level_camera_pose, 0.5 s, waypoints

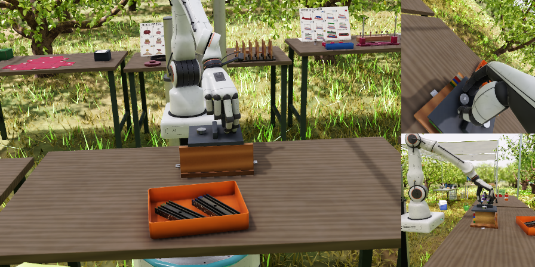R 66 522 1507, 0 100 0, 24 0 -97, 43, tips 22 34 177, 33 98 179, 9 98 178, -14 57 94, -30 55 85. Base. Camera 667, -2 34 94, 100 5 0
R516631627500600500524500403043t500500500i500500500m500500500r500500500l500500500 B500500500

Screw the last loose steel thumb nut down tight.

R516631627500600500552500414033t500509498i500494498m500496499r500500498l500500498
